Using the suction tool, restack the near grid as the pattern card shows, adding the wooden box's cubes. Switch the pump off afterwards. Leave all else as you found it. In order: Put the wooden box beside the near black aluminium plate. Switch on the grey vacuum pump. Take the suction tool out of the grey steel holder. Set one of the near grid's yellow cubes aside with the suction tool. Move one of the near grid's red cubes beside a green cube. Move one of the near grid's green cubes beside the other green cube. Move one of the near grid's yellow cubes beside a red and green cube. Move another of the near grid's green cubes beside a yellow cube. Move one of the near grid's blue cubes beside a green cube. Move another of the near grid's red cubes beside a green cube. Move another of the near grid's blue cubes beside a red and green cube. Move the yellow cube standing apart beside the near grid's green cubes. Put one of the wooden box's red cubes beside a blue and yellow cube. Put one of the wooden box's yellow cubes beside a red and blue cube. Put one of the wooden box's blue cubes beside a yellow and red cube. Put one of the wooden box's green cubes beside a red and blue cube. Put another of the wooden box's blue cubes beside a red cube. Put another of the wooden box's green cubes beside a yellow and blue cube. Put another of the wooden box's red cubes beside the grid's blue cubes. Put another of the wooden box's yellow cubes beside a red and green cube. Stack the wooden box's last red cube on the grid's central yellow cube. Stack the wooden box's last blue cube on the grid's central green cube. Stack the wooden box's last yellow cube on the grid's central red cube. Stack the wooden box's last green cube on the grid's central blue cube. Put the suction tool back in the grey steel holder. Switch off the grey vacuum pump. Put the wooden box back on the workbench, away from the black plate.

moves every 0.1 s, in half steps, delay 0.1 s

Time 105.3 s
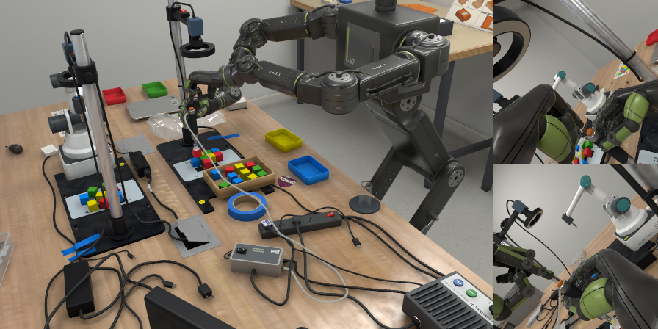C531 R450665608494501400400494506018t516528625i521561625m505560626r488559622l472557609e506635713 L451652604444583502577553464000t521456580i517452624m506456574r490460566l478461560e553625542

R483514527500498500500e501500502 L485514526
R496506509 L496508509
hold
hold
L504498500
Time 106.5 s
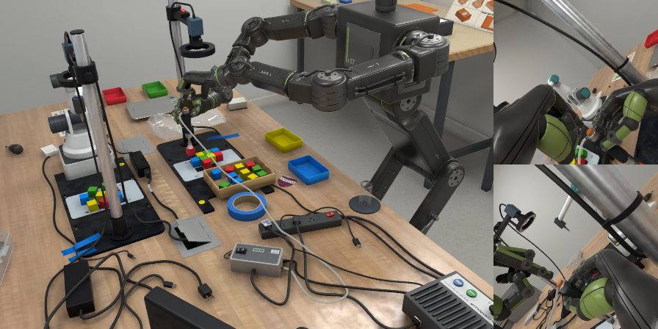C531 R445669616497501400400494503018t516528625i521561625m505560626r488559622l472557609e507635715 L447656612444583502577553464000t521456580i517452624m506456574r490460566l478461560e549628550

R501512497 L503520501
R504520498 L504530500
R508524498 L508534498
R511524496 L512532493
R510514497 L511522494
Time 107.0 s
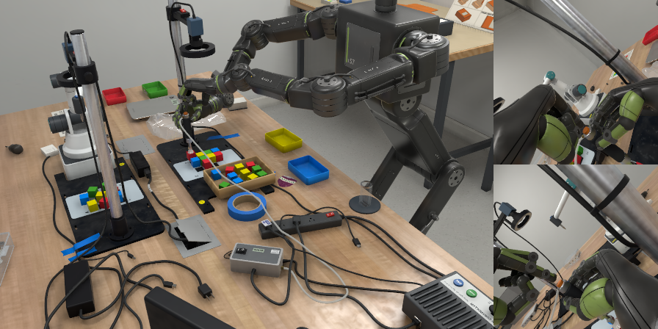C531 R445675615495501400400495505018t516528625i521561625m505560626r488559622l472557609e507638713 L447663612444583502577553465000t521456580i517452624m506456574r490460566l478461560e550634550

R506504499 L506512499
L504510503
R504498498 L503510501
hold
R504496498
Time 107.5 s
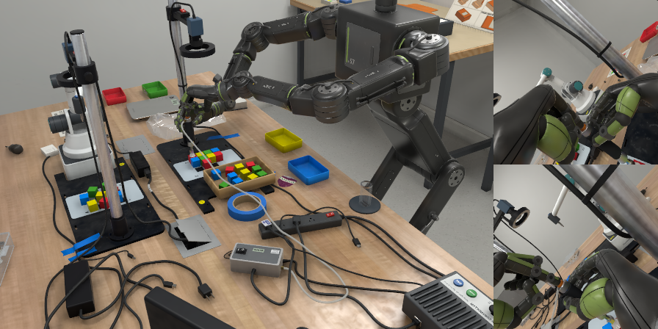C531 R446676615495501400400495505018t516528625i521561625m505560626r488559622l472557609e507639713 L448667612444583502577553465000t521456580i517452624m506456574r490460566l478461560e551637551

R502490499 L504494498
R502484499 L504488498
R502476499 L502480499
R504474500 L503474501
R504470500 L504462500e495470498
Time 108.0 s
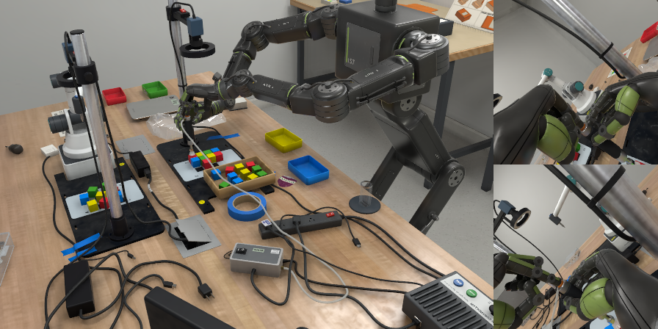C531 R446674615495501400400495505018t515528625i521561625m505560626r488559622l472557609e507638714 L448665611444583502577553465000t521456580i517452625m506456574r490460566l478461560e551635550

R505466497 L507454496e496464493
R523468488 L523450488e505470477
R546474475 L544456476e517478456
R570482462e498496496 L569472460e533492434
R588492452e493502488 L587490450e546504425
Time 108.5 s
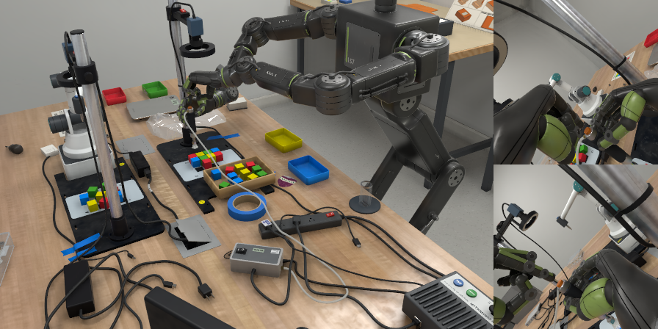C531 R452666611495501400400495505018t516528625i521561625m505560626r488559622l472557609e508635716 L454653608444583502577553465000t521456580i517452624m506456574r490460566l478461560e555628539

R594496447t501515496i500495499r500498499 L592498448e555508422
R595498448 L595500448e560508426
R591498450 L591500450e560506435
R586500453 L584502454e561506441
R565504465 L566504466e549504457
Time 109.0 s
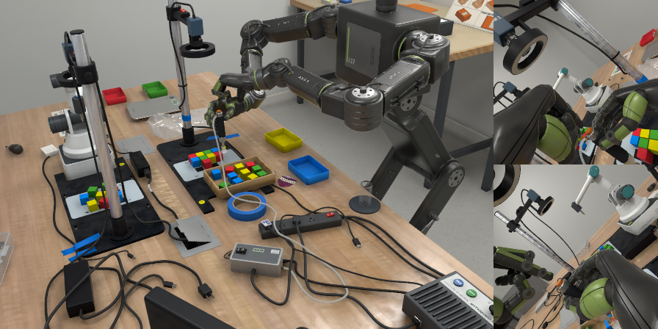C531 R477666597495501400400495505018t516528625i521562626m505560626r488559621l472557609e505638709 L479653594444583502577553465000t521456580i517452624m506456574r490460566l478461560e571630520

R545506478 L545508478e535504472
R522504490 L523508488
hold
L501498502
hold
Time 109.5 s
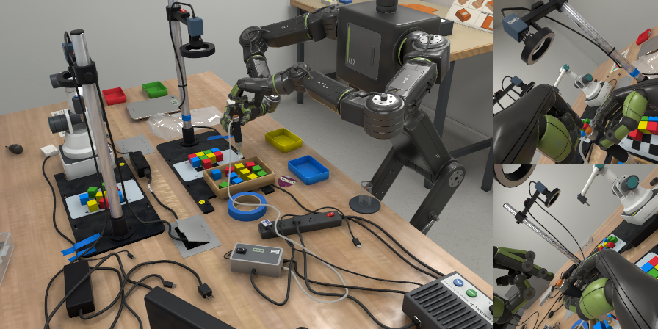C531 R485667593495501400400495505018t517528625i521562626m505560626r488559621l472557609e505641706 L487655589444583502577553465000t521456580i517452624m506456574r490460566l478461560e576631516

hold
hold
R504516498497500504500 L504514498502500499500
R504532498497500506500 L504530498
R504532498 L501532497
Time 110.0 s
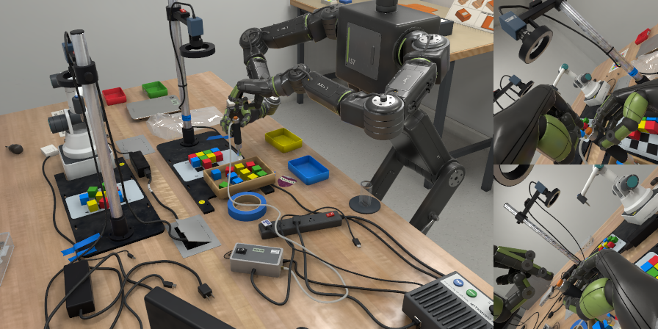C531 R485671593495500400400493505018t517528625i521562626m505560626r488559621l472557609e505644705 L487658589444583502578553465000t521456580i517452624m506456574r490460566l478461560e576633516

R504524498 L502526499
R504516498t499515496i499494498r500499500 L503516501501502502500
R502510499 L503510501
R503498501 L502496499
R503488501 L503484501
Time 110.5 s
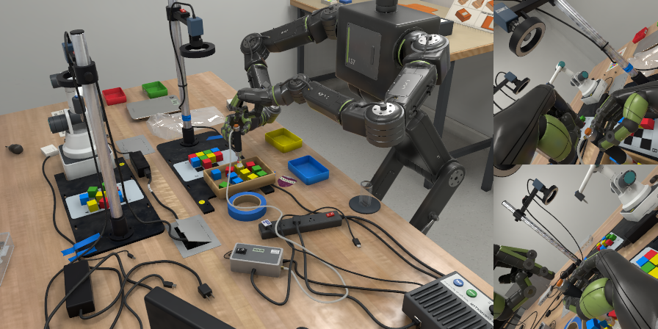C531 R485675593495499400400492505017t516528625i521562626m505560626r488559621l472557609e506646704 L487662589444583503577553465000t521456580i517452624m506456574r490460566l478461560e577637516

R500472500 L503472501
R498460501 L500462500
R493456504e494470510 L492456502e487464500
R479458507 L479458507
R448472513500498500500 L450474513
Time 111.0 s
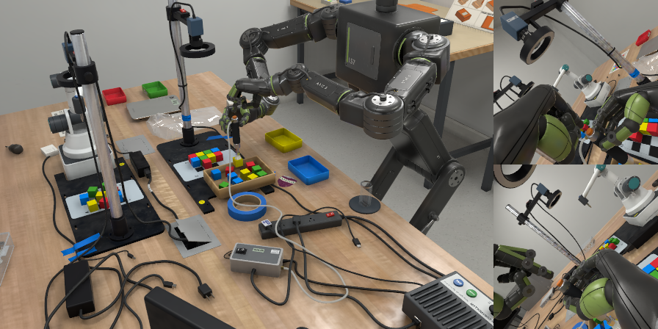C531 R483666593495500400400493505017t516528625i521562626m505560626r488559621l472557609e505640706 L484653590444583503577553465000t521456580i517452624m506456574r490460566l478461560e574629517

R422490520500496500500t498514496 L425490521
R410498524500494500500 L411498526
R410500524 L412500523
R418504522500496500500e495492496 L418504522e451490556
R431510519 L430508518
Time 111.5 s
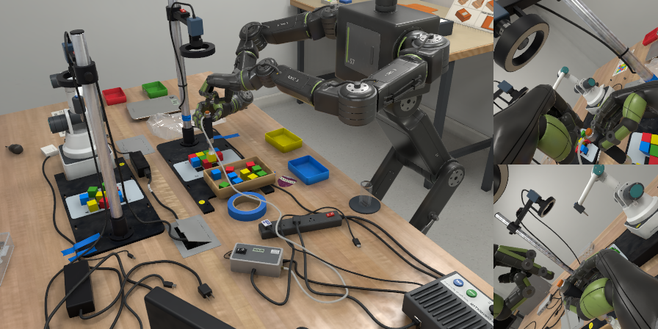C531 R461665599499499400400493501017t516528625i521562626m505560626r488559622l472557609e505638710 L463652595445583503577553465000t521456580i517452624m506456574r490460566l478461560e563628528

R450514513501498502500 L452514512
R472514506 L472514506
R489506501 L489508501
hold
L504498500
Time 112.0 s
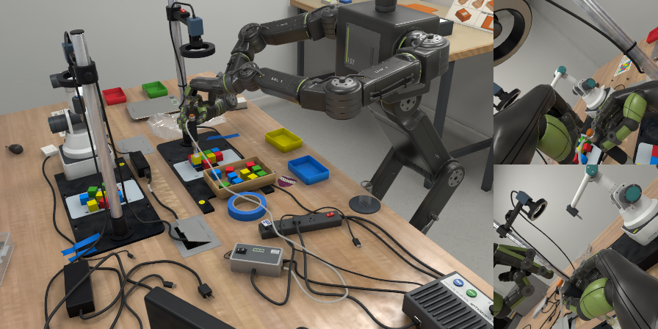C531 R451669601501500400400492499017t516528625i521562626m505560626r488559622l472557609e504638707 L453656598444583503577553465000t521456580i517452624m506456574r490460566l478461560e556628537

hold
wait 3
L504498498
hold
R504500500501504497500 L504502500498498501500
R506504499501508497500 L506510499497498499500
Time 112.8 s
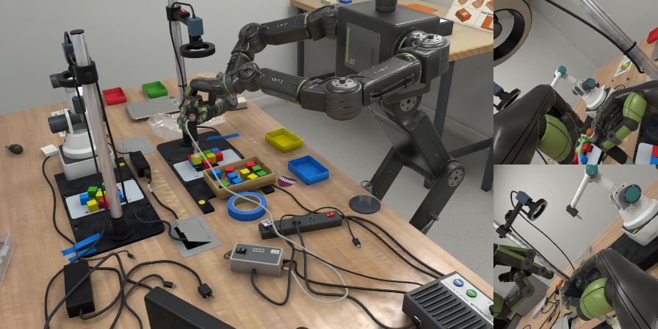C531 R451669602500500400400492500017t516528625i521562626m505560626r488559622l472557609e504638708 L453656598444583503577553465000t521456580i517452624m506456574r490460566l478461560e556628537

R504514500 L504520500
R504522500500502500500 L504530500
R505524502 L506534503
R508522502 L506532503
R506512503 L505522502
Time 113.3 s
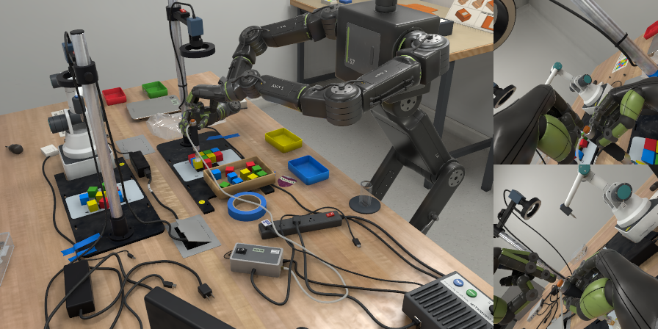C531 R452675602497500400400494503017t516528625i521562626m505560626r488559622l472557609e505642707 L454664599445583502578552465000t521456580i517452624m506456574r490460566l478461560e557634538

R505504502 L504514500
R502500499 L504510500
L504508500
hold
R504496498
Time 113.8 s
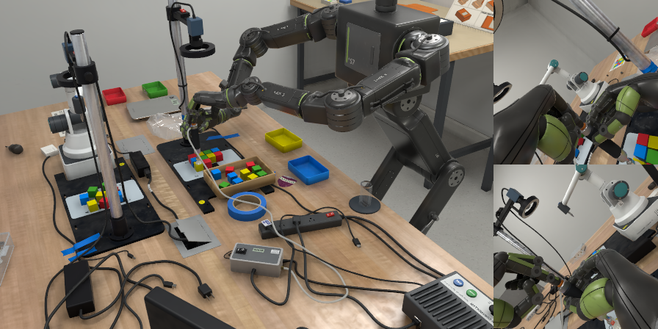C531 R452676602497500400400493503017t516528625i521562626m505560626r488559622l472557609e505642706 L454667599444583502578553465000t521456580i517452625m506456574r490460566l478461560e557637538

R504490498 L502494499
R502484499 L502488499
R502476499 L503480501i500501500
R504472500 L504474500
R504468500e496482505 L504462498e498470496
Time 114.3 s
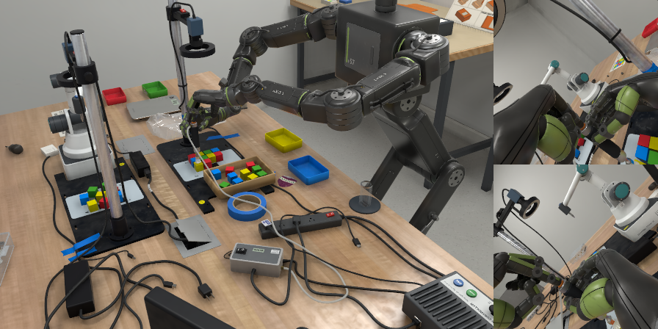C531 R452674602497500400400494503018t515528625i521561626m505560626r488559622l472557609e505641707 L454665599444583502578553465000t521456580i517452625m506456574r490460566l478461560e557635538

R506466494 L506452494e498462492
R520468478 L520450478e508466477
R538476461 L537458459i500499500e526472456
R556486440500498500500 L554474441e544482439
R561496433 L562494434
